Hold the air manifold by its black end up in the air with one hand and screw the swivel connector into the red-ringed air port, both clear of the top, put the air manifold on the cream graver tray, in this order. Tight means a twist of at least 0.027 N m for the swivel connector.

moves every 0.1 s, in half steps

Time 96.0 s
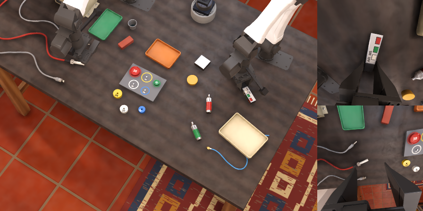C566 R431923496501600501589499455075 L577949467500600501412500452022

L502504501500500500500
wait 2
L500500500
L500486500
L497466498
L494430495499494502500
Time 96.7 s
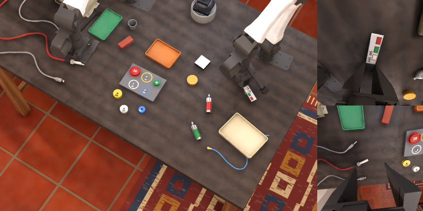C566 R431923496501600501589499455075 L578947467501600502412502452022

L488404493496484505500
L484410495496464505500
L480434502498444503500
L474462507499430502500
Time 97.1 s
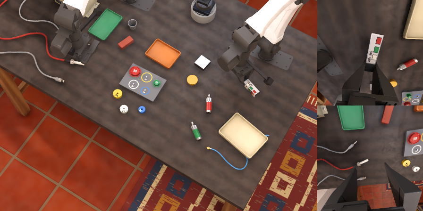C566 R431923496501600501589499455075 L575934467499600501426499433022

L470482509500424500500
L465494513500424500500
L460498515499424502500
L454498517499424502500
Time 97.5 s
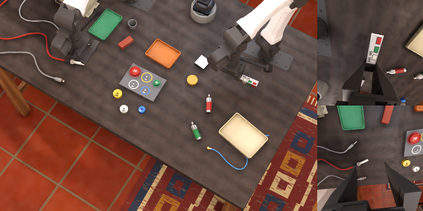C566 R431923496501600501589499455075 L570933470499600501463500407022

L450500519499424502500
L446502521497424500500
L441508523497424500500
L439522523499426502500
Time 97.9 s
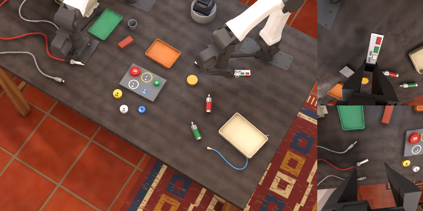C566 R431923496501600501589499455075 L561935474499600500508500400022

L440538521499432502500
L455558515498450499500
L468566508498470499500
L489560504
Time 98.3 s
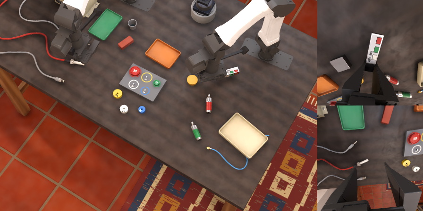C566 R431923496501600501589499455075 L553944477497600500535501406022

L503544505
L509530505
L508524503
L508522503
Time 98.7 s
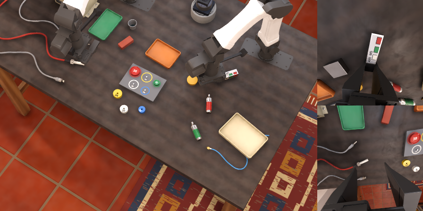C566 R431923496501600501589499455075 L554949477498600500536501407021

L508520503
hold
hold
R500500500500500500494 L506510502500500497518
R500500500500500500487 L504504501
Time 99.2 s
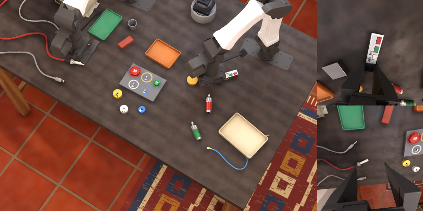C566 R431923496501600501589499455073 L554949477497600500536501407034

L502492501
R499500502500500500494 L500472500500498497500
L494428495500494500500
R500500500500500500494 L481388488499486504500
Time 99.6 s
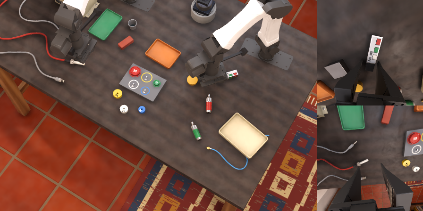C566 R431923496501600501589499455056 L555946477500600501537501407039

L469384478499466507500
R501500498 L465410470502442507500
R513502490500504500500 L462444460506426505500
R529504477498508499500 L459474455510422503494
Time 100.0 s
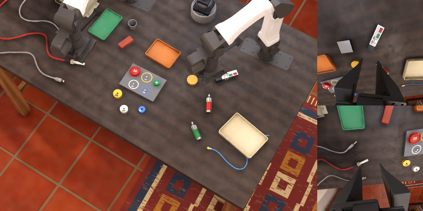C566 R432923496501600501589499454050 L549930473496600501560503420039

R561508451498514496500 L457492448510420503500
R591514429498520493500 L456498443510418503500
R615518418497524490500 L458498437512418501500
R630518419497526490500 L460500431512418501500
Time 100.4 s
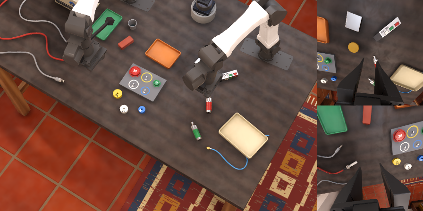C566 R442924488504600500585497447050 L543929465493600503587508451033

R641518425500526490500 L464502426512420501500
R647518430500526490500 L468504421513420503500
R652518439501526488500 L471508417513418503500
R654518450503526490500 L478510411513418503500
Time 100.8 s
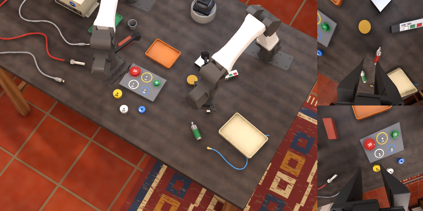C566 R468927474510600498574491433050 L536929451489599506599511503033

R657520458506526489500 L483512408514420501500
R658520467506526489500 L489512405516420502500
R662520475509526489500 L495516399516420502500
R663520483509526489500 L502518397516418502500
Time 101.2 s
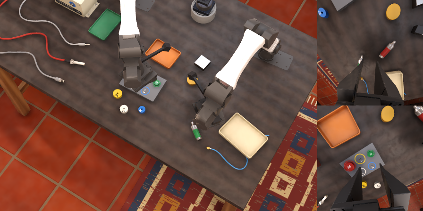C566 R494929469515599499562490422050 L533931435485599507587510548033

R663520493510524490500 L509520395516420502500
R660520506512524491500 L513520396516420502500
R658522515513524493500 L520522396518422504500
R660524524515524491500 L525524400518426504500
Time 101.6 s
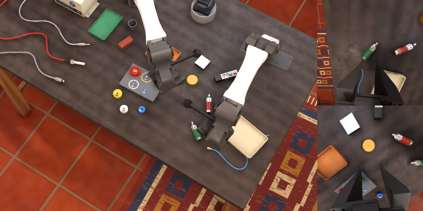C566 R518932468520598502551491415050 L535934419481598506560507580033

R656524531516522492500 L525522420516440502500
R645522535515520494500 L519518444512458501500
R615518532512516494500 L512512469507476501500
R582514529510512497500
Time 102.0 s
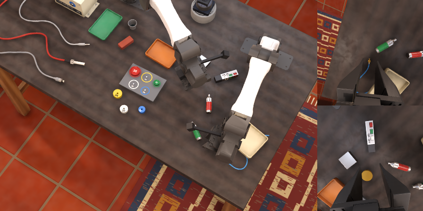C566 R545935474525597508538498408050 L538937406477597506530501595033

R549510518
R528506507 L501504498
hold
hold
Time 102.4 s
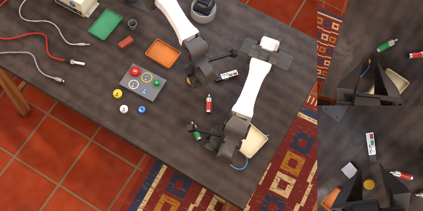C566 R551935476525596509536499407050 L539937405477597506529501596033

R510512500504504498494 L502514497503498502486
R516520500 L508524496
R522534497501508498500 L515544497504496501500
R530546498501508498500 L523564500
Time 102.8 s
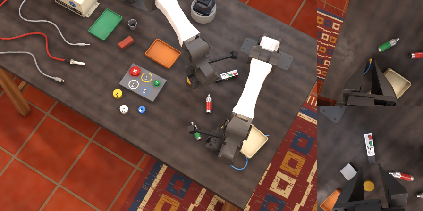C566 R552937475526596508534498406044 L540939404477597505528502596019

R527554501503508500500 L524566501
R519552502 L522558502
R510542503 L516542502
R505536504 L510532503
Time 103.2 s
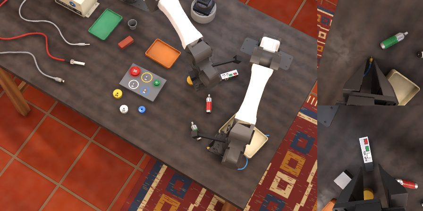C566 R556942475527596507531498405044 L543947404477597506527500596019

R502532507 L506528505
R504530508503502502500 L505526504
R504530508 L505526504
R502526507 L503524502
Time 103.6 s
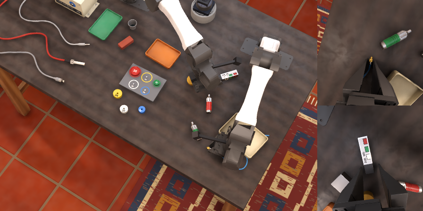C566 R556946475527596507531498405044 L544949404477597506527501596019

L503524502
hold
hold
R502512504502500501460 L503526502501500498480
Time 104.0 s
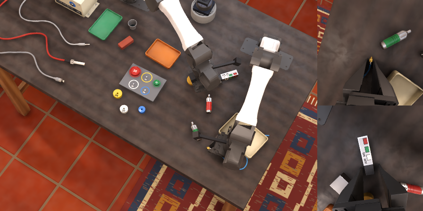C566 R556947475527596507531498405044 L544949404476597506527501596019

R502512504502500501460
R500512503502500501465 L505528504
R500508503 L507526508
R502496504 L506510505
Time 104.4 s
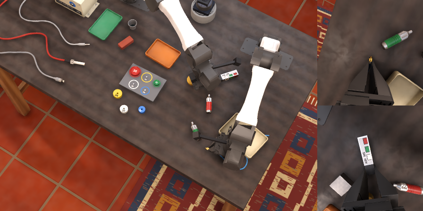C566 R556947475527596507531498405021 L543949404475597505527502596007

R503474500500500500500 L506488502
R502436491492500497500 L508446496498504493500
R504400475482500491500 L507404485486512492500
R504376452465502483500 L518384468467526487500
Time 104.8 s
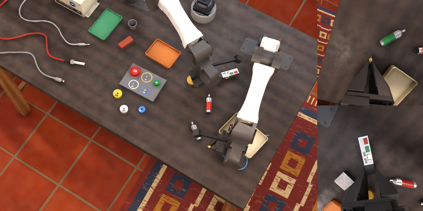C566 R556939473528596504530495405022 L544941403479598504531502595008

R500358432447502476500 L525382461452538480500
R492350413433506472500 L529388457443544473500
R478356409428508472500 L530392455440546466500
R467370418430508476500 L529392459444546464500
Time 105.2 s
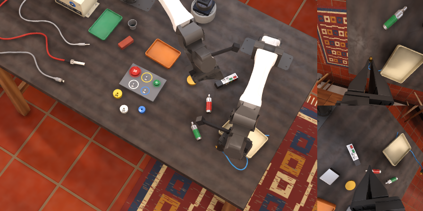C566 R554917459541586469523457413000 L550925396493597478555522580008

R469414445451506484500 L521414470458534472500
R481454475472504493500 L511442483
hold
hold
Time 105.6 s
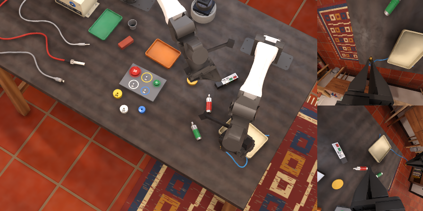C566 R552910455544578455519443420000 L552919394499595468566525571008

hold
R500500500500500500500 L500500500500500500500
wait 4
R500502500500500500513
R501514506505498504500
R503532512512494507523
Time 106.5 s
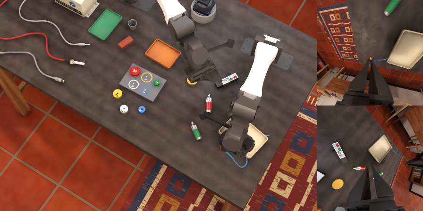C566 R552910455544578456519444420013 L552919394499595468566525571008

R505566527526486515500
R511596541538478522513
R510612559547472524500
R508610570550472524512
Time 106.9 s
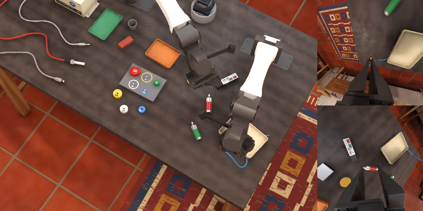C566 R553920459540587471530458414038 L552919394499595468566525571008

R506586563541476519500
R503560548530482513500
R503534528
hold
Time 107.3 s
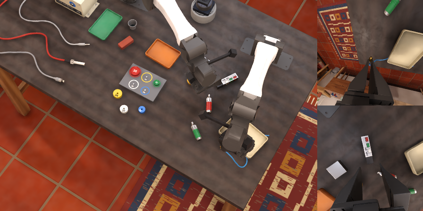C566 R553934469532595497544482412050 L552919394499595468566525571008

R505512507504496501500
hold
R505510507
R505508507503498500494
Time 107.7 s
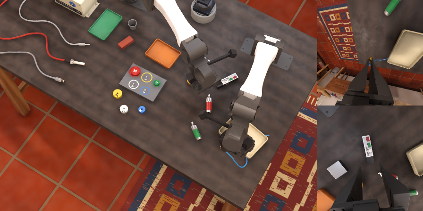C566 R553935469531595498545483412050 L552919394499595468566525571008

R509514505506498499500
R515526504
R520542503507498501500
R524554501509498502500
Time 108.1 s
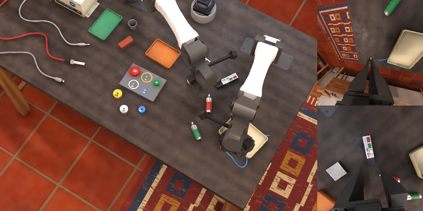C566 R554938470531595500545486412044 L552919394499595468566525571008

R521552499
R516542500
R511528499
R510524500
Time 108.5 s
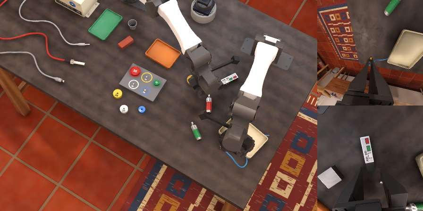C566 R556943469530595501546487412044 L552919393499595468566525571008

R506528505
R505532507
hold
hold
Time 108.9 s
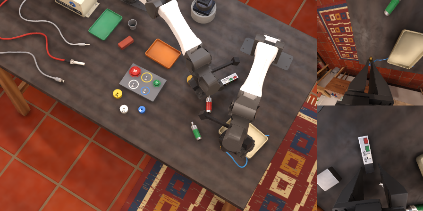C566 R556945469530595501546486412044 L552919394499595468566525571008

hold
R507512508503500500492
R507510508501500498500
R505508509
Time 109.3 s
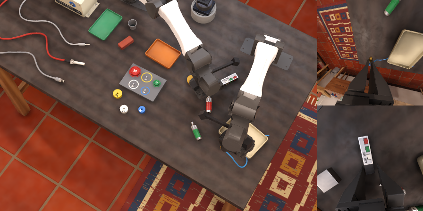C566 R557946469531595501546486412036 L552919394499595468566525571008

hold
hold
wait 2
R505498507501500498464
hold
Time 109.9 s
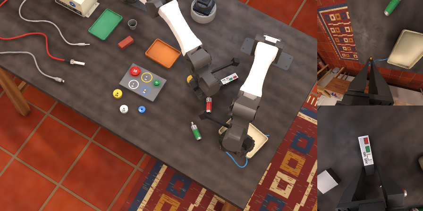C566 R557946469531595501546486412034 L552919394499595468566525571008

hold
hold
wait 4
R505488504498500499500 L503490500497504498500
R506472502497500498500 L508474496492508494500
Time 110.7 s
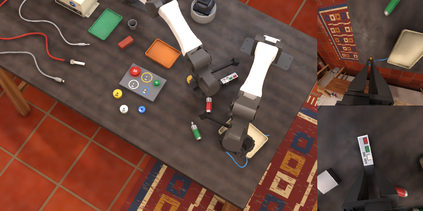C566 R557947469531595501546486412021 L552919394500595467567525570008

R502442497494502495500 L516442492484518485500
R496400489486502492500 L529400489473528473500
R487360474473506486500 L536364493462536465500
R477336459461510482500 L543346503459540458500
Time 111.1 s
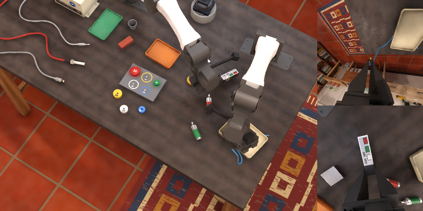C566 R555936468533594495544480412021 L557905392508588454580522555008

R457330448453518479500 L535336523461542456500
R439340445449522480500 L519332543461542459500
R427354450451526482500 L490342568464542464500
R421364461450526483500 L462362590470542474500
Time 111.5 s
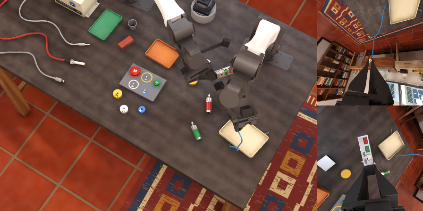C566 R545911459539585465530452418021 L558880399512574434595510529008

R417368473448528482500 L438388601474542485500
R411366484445528482500 L423410610481542492500
R406362497444530481500 L417426618484540498500
R400362508442530480500 L415440624489540501500
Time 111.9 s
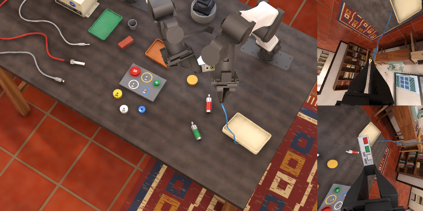C566 R529892456537567436513428432021 L544867418498568426600508504008

R399370522444530481500 L421444629488542506500
R398382532444530481500 L432448635489542507500
R412400535451526484500 L444452642491544508500
R430422531460520486500 L449456646491544508500
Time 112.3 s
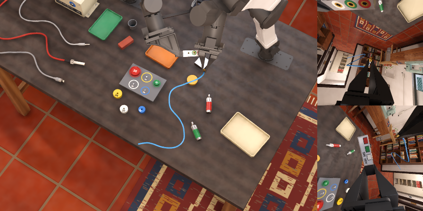C566 R513875461529543415498411454021 L531860441476564427597512478008

R456444521473514489500 L457472632494542508500
R476462511 L464496607494536508500
R489472504489504494500 L476512570494524508500
L486516537495514506500
